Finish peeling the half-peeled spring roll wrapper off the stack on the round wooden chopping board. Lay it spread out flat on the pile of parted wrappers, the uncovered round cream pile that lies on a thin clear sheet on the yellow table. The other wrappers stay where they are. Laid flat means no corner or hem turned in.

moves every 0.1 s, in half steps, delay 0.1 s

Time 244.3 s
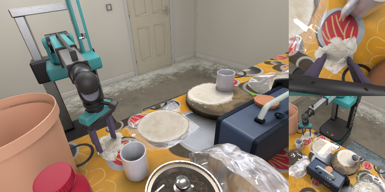C530 R450619374500600500446500416072e438548396

R500518500
R500522500
R500524500
hold
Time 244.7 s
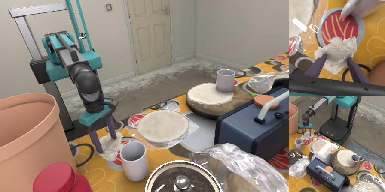C530 R450620374500600499446499416072e438549396

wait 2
R500526500
R500528500502500501507
R500530500
R500530500502500501514
hold
R500530500502502499508
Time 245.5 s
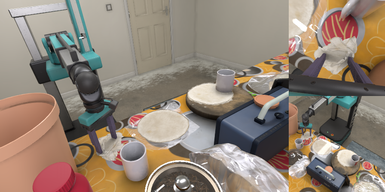C530 R450620374500600499446499416076e438549396

hold
R501530502501500502508
R501530502501500502500
R501530502501500502508
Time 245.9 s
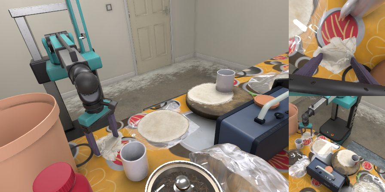C530 R450620374501600499446500416098e438549396

hold
R501530502500500500508
hold
R501532502500500500508
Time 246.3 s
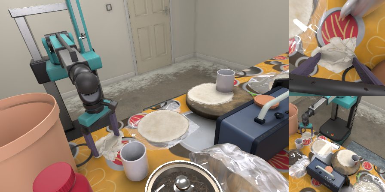C530 R450620374500600500446500416112e438549396

hold
hold
R501530502
R501530502501500502508
hold
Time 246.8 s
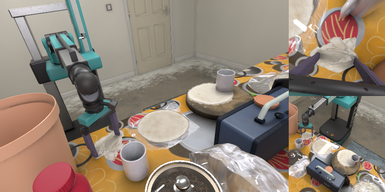C530 R450620374501600500446500416119e437549396

R501532502
hold
hold
R501530502
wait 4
R502504499
R502500501
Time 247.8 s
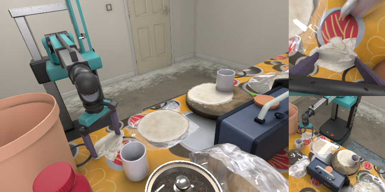C530 R450620374500600500446500416126e438549396

R501482502
R499460502
R500448500
R500448500
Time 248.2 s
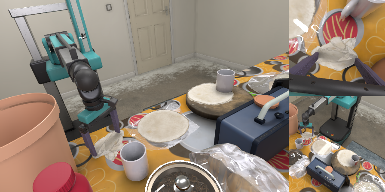C530 R450616375500600500446500416127e438545397

R500454500
R500462500
R499480498
R500492500
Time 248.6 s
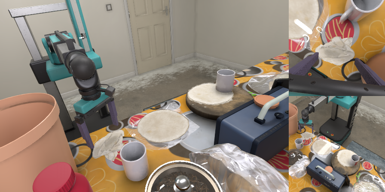C530 R450606375500600500446500416127e438537397

R500500500
hold
hold
R501502498500504500500
R503504495500506500496
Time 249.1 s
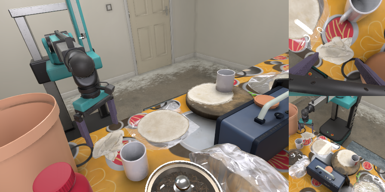C530 R450605375500600500446500416127e438536396

R503504495500510500500
R503504495500512500490
R502504493500514500500
R504504491500518500480
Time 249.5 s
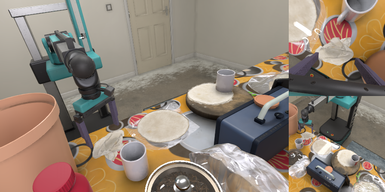C530 R451606374500600500440500420127e438536395

R504504491500522500500
R506506490500526500487
R506506490500530500500
R506506490500532500487
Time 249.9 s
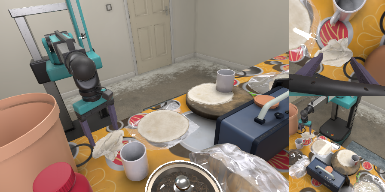C530 R452607372500600500429500430094e439537394

R505506488500534500500
R505508488500536500492
R505508488500534500500
R506508490500528500500
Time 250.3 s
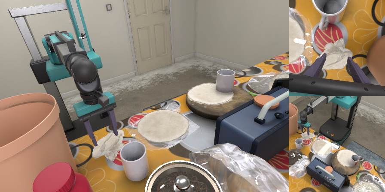C530 R453608369500600500414500450073e441538391

R506506490500524500500
R504506493500520500500
R504506493500516500500
R503508495500514500497
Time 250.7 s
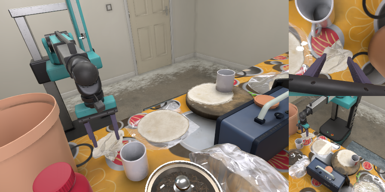C530 R454609368499600500406500466073e442539389

R503508495
R501508498
R501514498
R500522500500502500505
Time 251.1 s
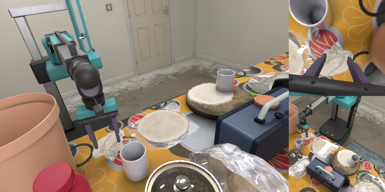C530 R454611367499600500404500473070e442541388

R500526500
R500526500498500501507
R500524500
R500520500
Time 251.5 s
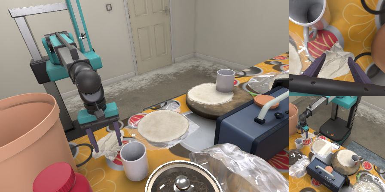C530 R454616366499600500404499473077e442545388

hold
R500504500
hold
hold
hold
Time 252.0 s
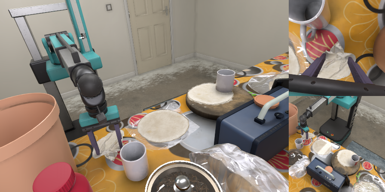C530 R454619367499600500404499473077e442547388

R499502498
R499508498
R500514500
R500514500
R500520500500500500500
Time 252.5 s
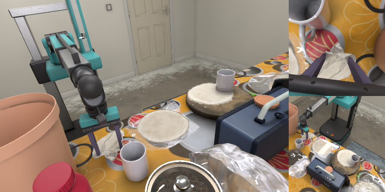C530 R454620366500600500404500473077e442548388

R500524500
R500524500
hold
hold
R500526500501500502500
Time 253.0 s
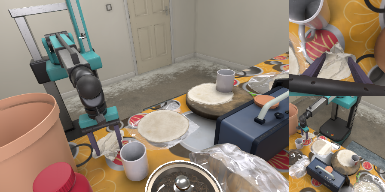C530 R454620366501600500404501473077e442549388

R500528500500500500500
R500530500500500500506
R501530502
R501530504502500499512
R501532504
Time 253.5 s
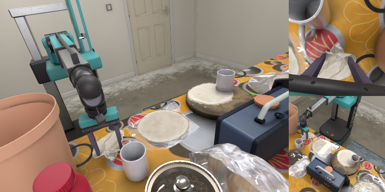C530 R454620366501600500404501473077e442549388

R502532506500500500518
hold
R501532504502500499507
R502532506
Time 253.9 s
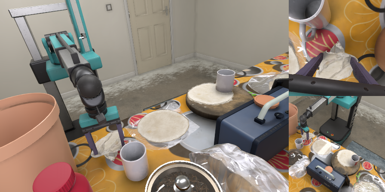C530 R454620367501600500404501473101e442549389

R502532506502500499507
hold
R502530506501500498507
R502532506
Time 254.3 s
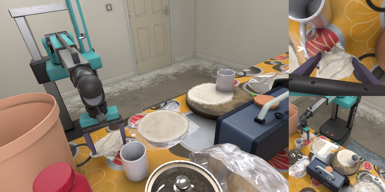C530 R455620368501600500404501473114e442549389

R502532506502500499507
hold
R502532506502500499507
R502532508
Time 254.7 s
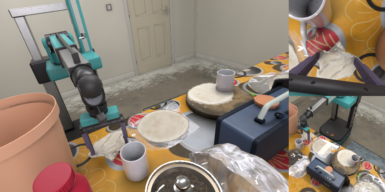C530 R455620368501600500404500473126e442549389

hold
hold
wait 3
R502504501
R502500506
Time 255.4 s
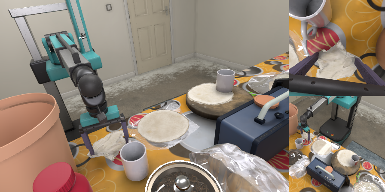C530 R455620368501600500404500473127e442549390

R500480508
R496458514
R494446516
R493448519
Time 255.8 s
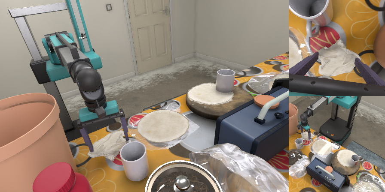C530 R454614370501600500404501473127e442545391

R494454522
R494466522
R496484514
hold
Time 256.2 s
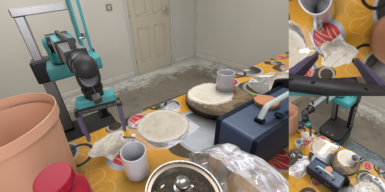C530 R453605375501600500404501473127e440536396

R500500500
hold
hold
R502502501501502502500
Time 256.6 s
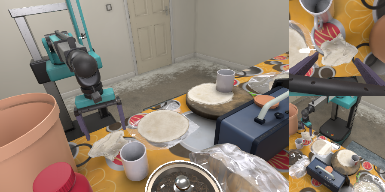C530 R453605375501600500404501473127e440536396

R502502501501506502500
R502502501500508500500
R504502501499508498500
R504502501500510500500
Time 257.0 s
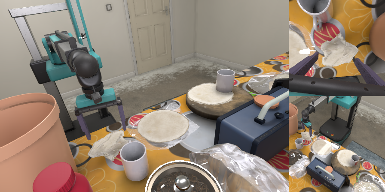C530 R454605375500600500403500477127e441536396

R505502503500512500495
R505502503500512500500
R505502503500514500492
R507502502500518500500
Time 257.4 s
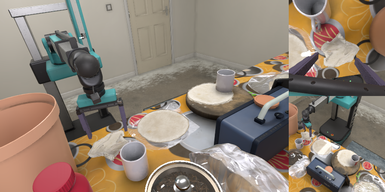C530 R455606375500600500401500485125e441536397

R507502502500520500496
R507502502500522500500
R507502502500524500494
R507502502500526500500
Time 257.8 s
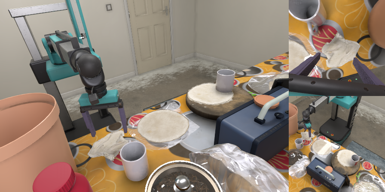C530 R456606376500600500400500498115e442537397

R507502502500528500493
R507502504500532500500
R507504504500534500492
R509504504500536500500
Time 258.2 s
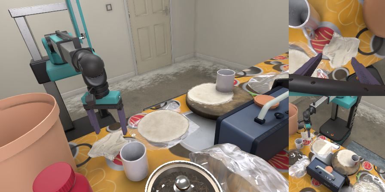C530 R457607376500600500402500519102e444537398

R509504502500538500492
R509502504500540500500
R509502504500540500493
R509502504500538500500
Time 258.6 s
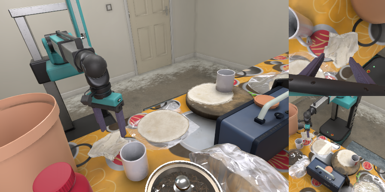C530 R459607377500600500412500548079e445538398

R509504504500538500494
R509504504500538500500
R507504504500536500496
R507504504500534500500
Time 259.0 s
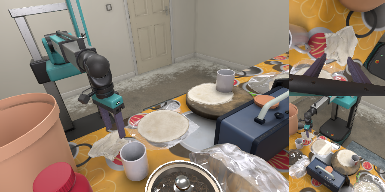C530 R461608378500600500427500568073e447538399

R507504504500532500497
R509502502500528500500
R507502502500526500500
R507504502500524500500
